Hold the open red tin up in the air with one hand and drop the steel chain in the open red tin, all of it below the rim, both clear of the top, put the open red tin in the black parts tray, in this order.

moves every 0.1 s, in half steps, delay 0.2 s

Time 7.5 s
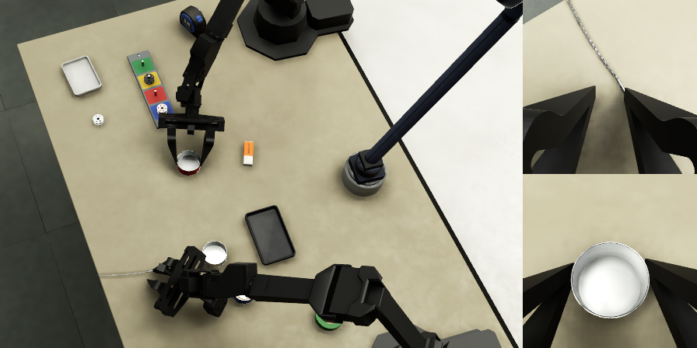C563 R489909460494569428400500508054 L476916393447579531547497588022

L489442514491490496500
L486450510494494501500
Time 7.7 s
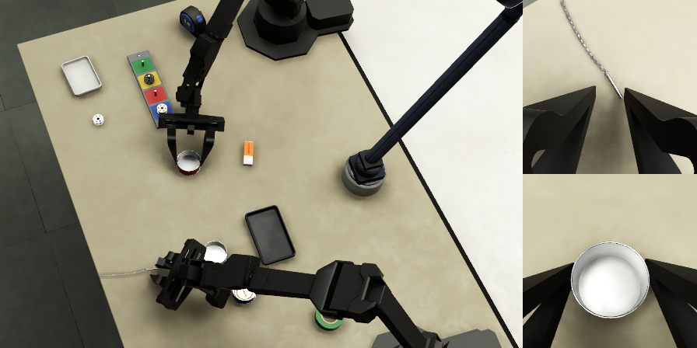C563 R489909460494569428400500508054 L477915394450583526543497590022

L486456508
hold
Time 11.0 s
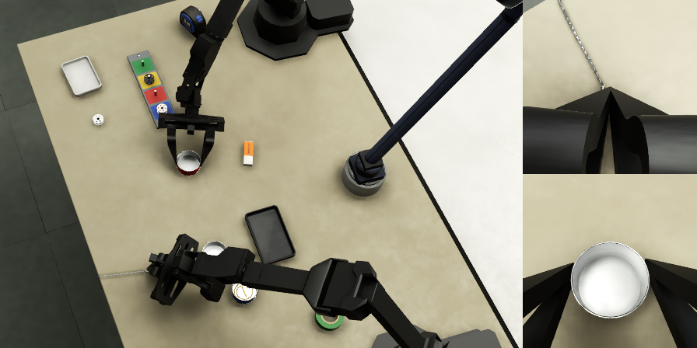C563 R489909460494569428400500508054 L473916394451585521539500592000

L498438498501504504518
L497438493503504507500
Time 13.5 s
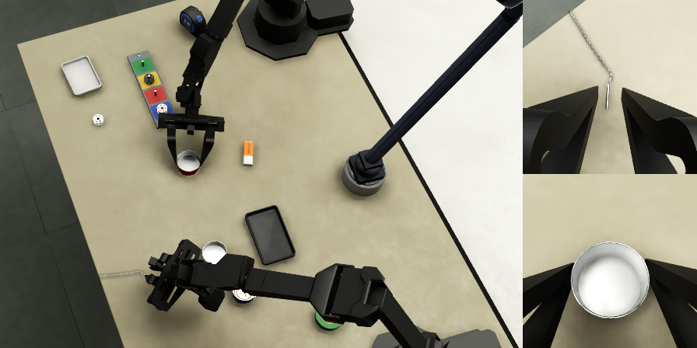C563 R489909460494569428400500508054 L474909390454585526548499588018

L491532496
L494538497
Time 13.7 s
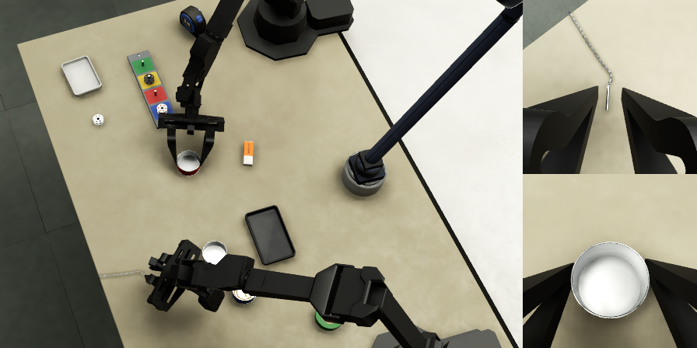C563 R489909460494569428400500508054 L474909390453584526548499588018

L496530497
L496516497
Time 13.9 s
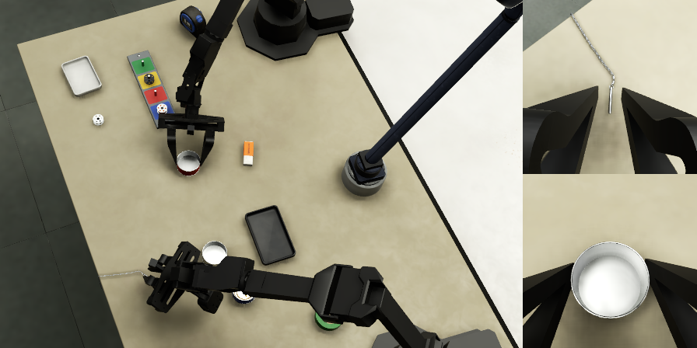C563 R489909460494569428400500508054 L473911390451583527548500588018

hold
L496498497
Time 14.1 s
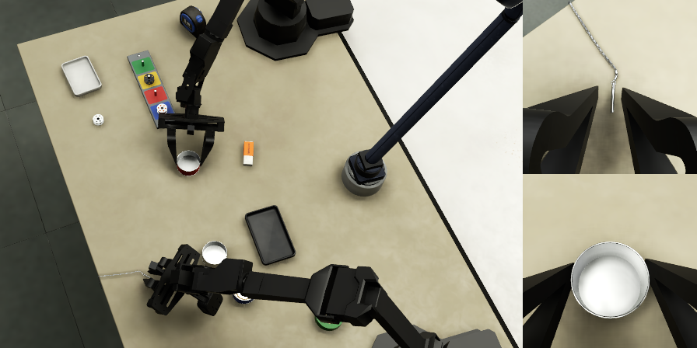C563 R489909460494569428400500508054 L473914390451583527548500588018

hold
L496496497502500502490
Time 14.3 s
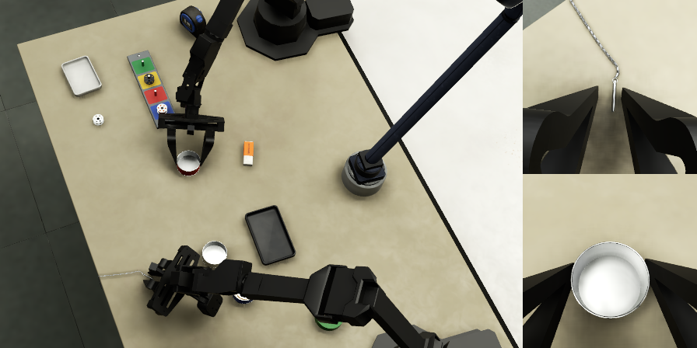C563 R489909460494569428400500508054 L473916390451583527548500588018

hold
hold
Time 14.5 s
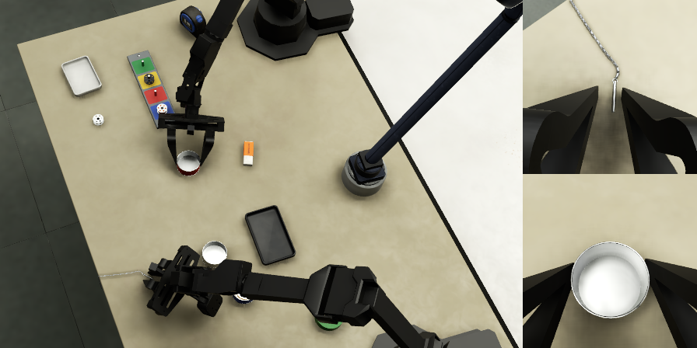C563 R489909460494569428400500508054 L473916390451583527548500588018

hold
hold
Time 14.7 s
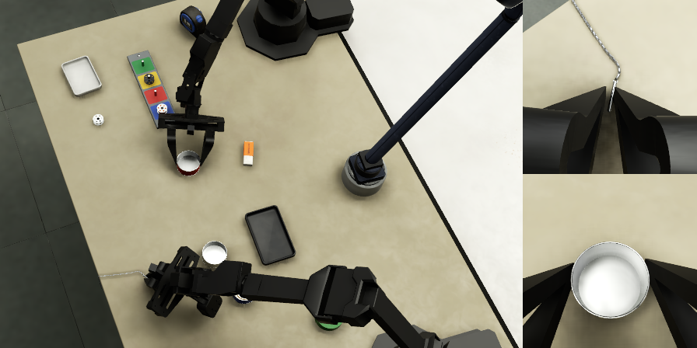C563 R489909460494569428400500508054 L473916390450582527548500588006

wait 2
L498496500500498502503
L498496500500500502503
L498496500500500502503
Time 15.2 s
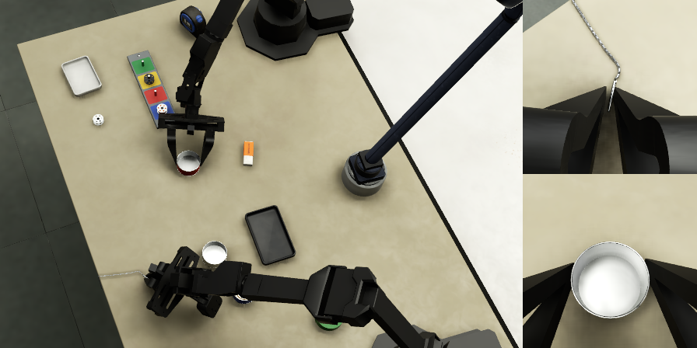C563 R489909460494569428400500508054 L473916390450582527548500588006

hold
L498496498
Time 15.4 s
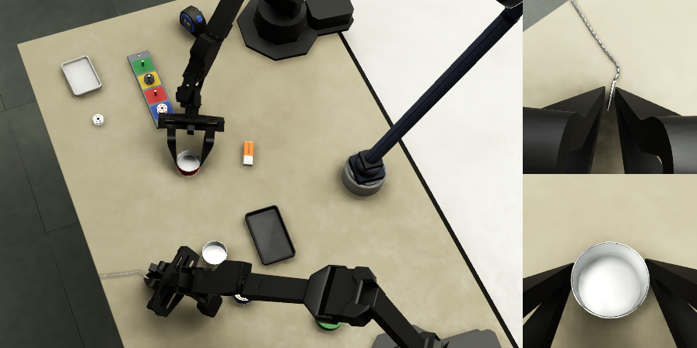C563 R489909460494569428400500508054 L473916390450582527548500588008

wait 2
L498496498500498500503
L498496498500498500503
L497496495500498500495
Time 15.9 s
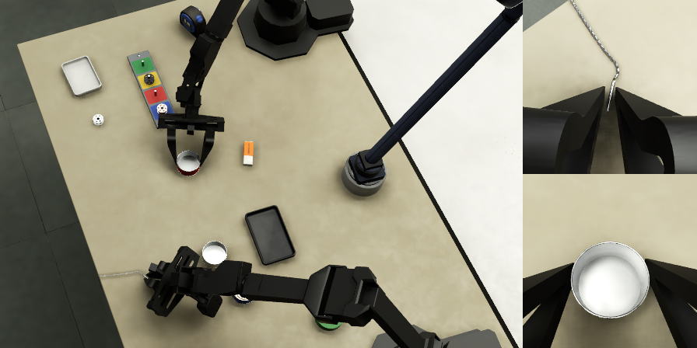C563 R489909460494569428400500508054 L473916390450582527548500588008

hold
hold
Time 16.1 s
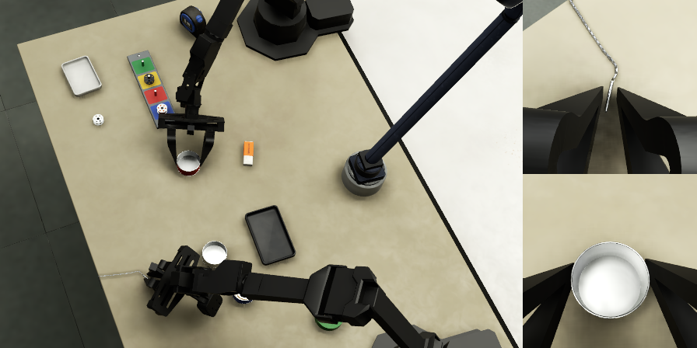C563 R489909460494569428400500508054 L473916391450582527548500588011

L500496502500500500497
hold
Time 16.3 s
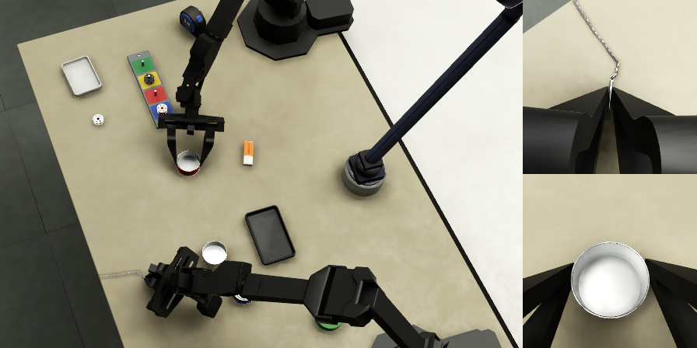C563 R489909460494569428400500508054 L473916390450582527547500588003

hold
L500496502500500500509
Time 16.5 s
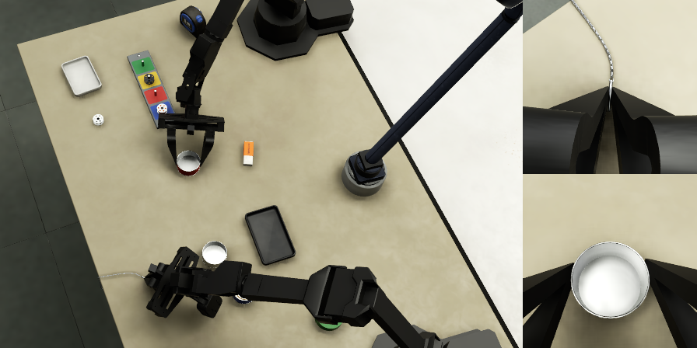C563 R489909460494569428400500508054 L473916390450582527547500588002

L500496502500500500490
hold
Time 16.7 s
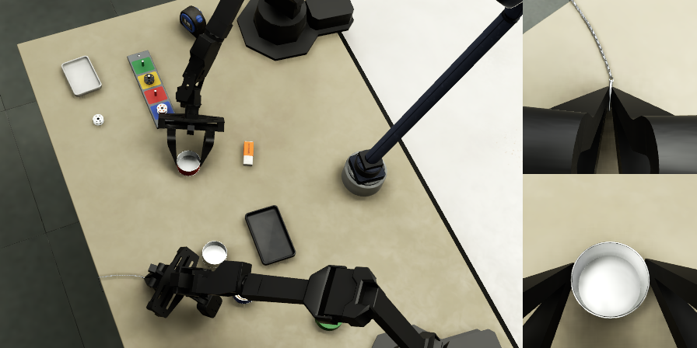C563 R489909460494569428400500508054 L473916390450582526547500588002

L500496502502500500508
hold
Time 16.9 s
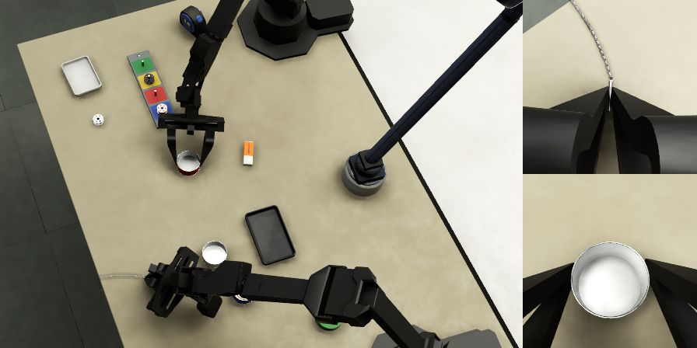C563 R489909460494569428400500508054 L473916390450582526547500588002

hold
hold
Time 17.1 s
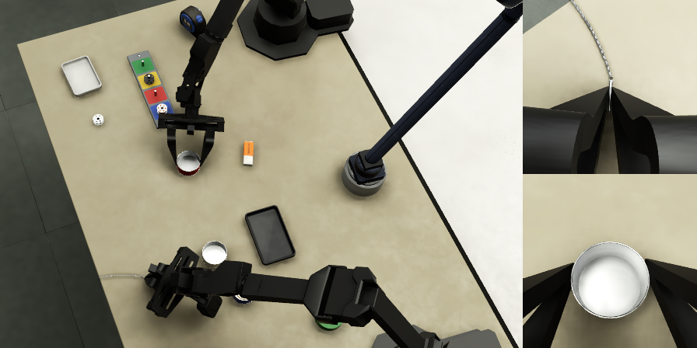C563 R489909460494569428400500508054 L473916390450582526547501588002

hold
hold
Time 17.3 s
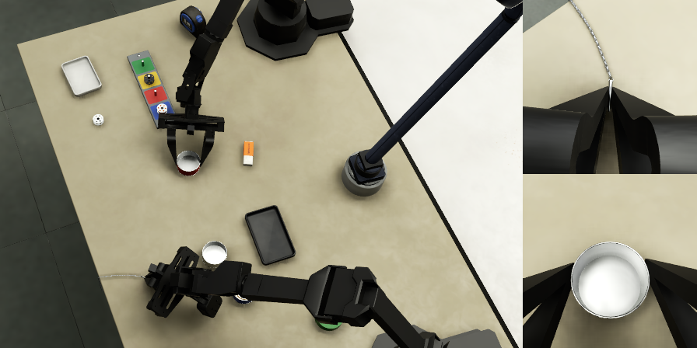C563 R489909460494569428400500508054 L473916390450582527547500588002

hold
hold
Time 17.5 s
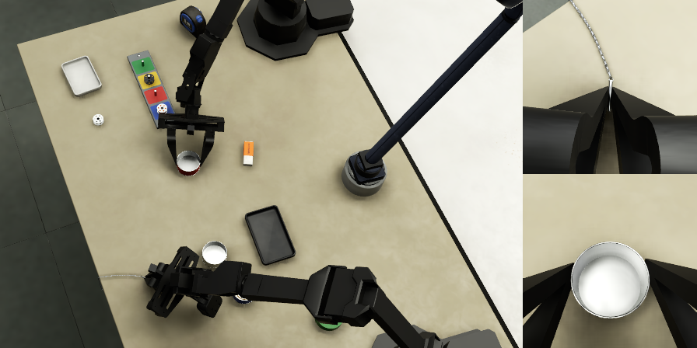C563 R489909460494569428400500508054 L473916390450582527547500588002

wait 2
R497474493498498502500 L500474502501504504500
R496454489498496502500 L500446502503508507500
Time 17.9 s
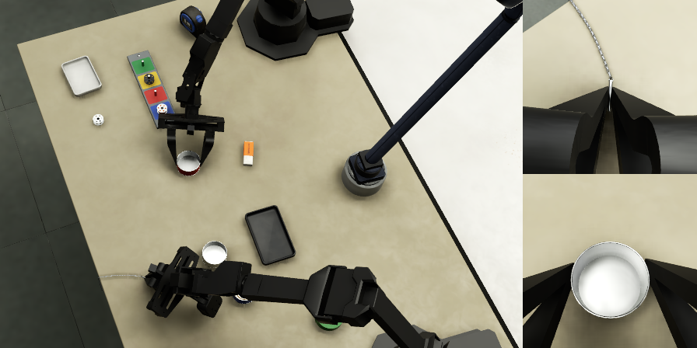C563 R489909460494569428400500508054 L473916390450582527547500588002

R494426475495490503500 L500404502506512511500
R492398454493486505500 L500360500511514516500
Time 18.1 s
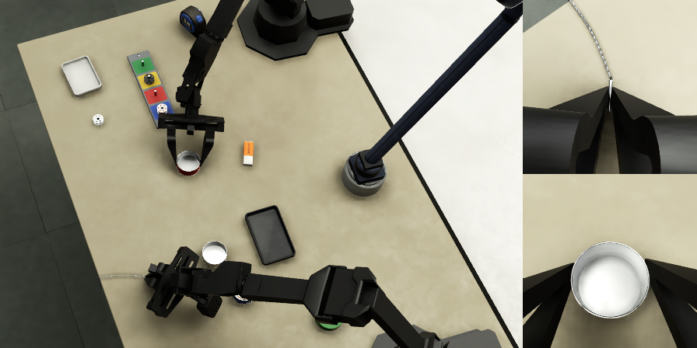C563 R489909460495570428400501508054 L473916390450582527548500588002

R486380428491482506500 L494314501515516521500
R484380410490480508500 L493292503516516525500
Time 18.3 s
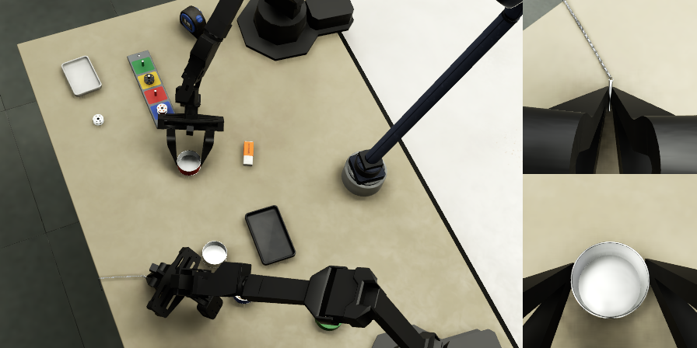C563 R489907459497571430400503507054 L474914390452583529551499586002

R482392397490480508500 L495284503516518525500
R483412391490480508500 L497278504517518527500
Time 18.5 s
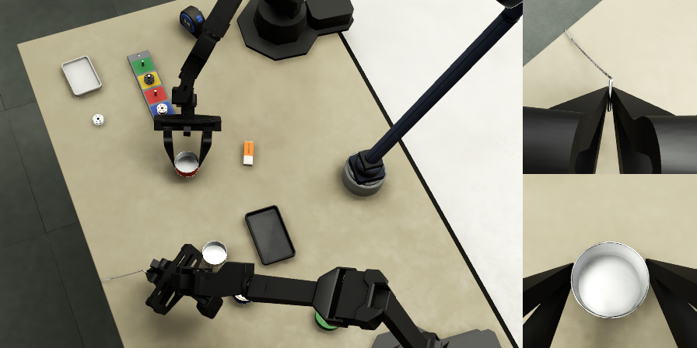C563 R488901454500570429400503503055 L474904390451580534555498583003

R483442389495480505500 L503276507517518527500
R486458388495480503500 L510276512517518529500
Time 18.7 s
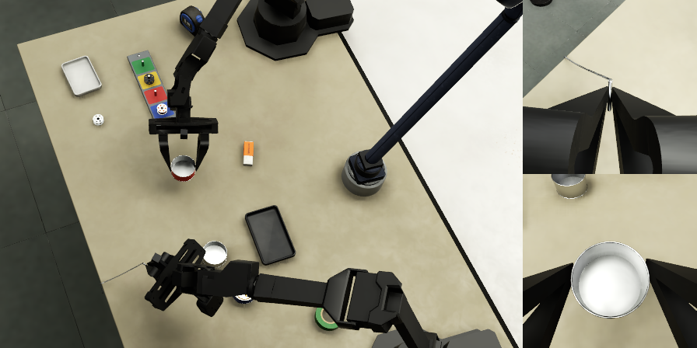C563 R486892446502568427400501498055 L475893391450577539559498580003

R490470384495480503500 L517276519517518529500
R493476381495480503500 L524278525517518529500
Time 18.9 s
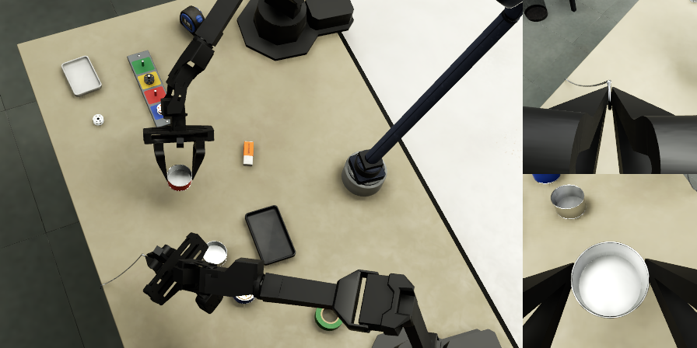C563 R485889438505568427400500493054 L475881391449574544563497577002

R497482380496480501500 L536284529515518527500
R499486382496482501500 L547294531515518527500
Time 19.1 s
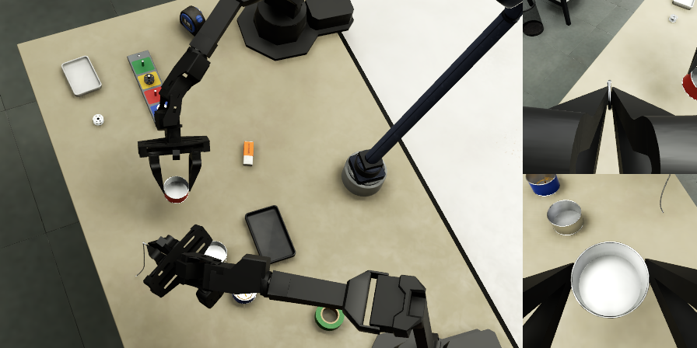C563 R484888430509567426401500489054 L476869393448570549567498574002

R501488391496484501500 L559316535514518527500
R503490403495486503500 L564340540514516525500
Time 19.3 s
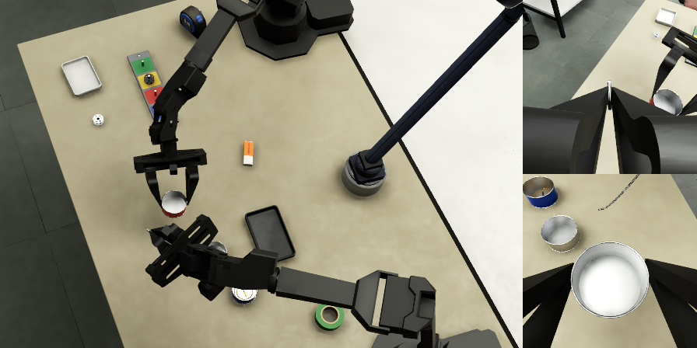C563 R484887421512567427401500484054 L478857395448566554570498571002

R505488426495488503500 L560372539512514523500
R508488446 L551398531
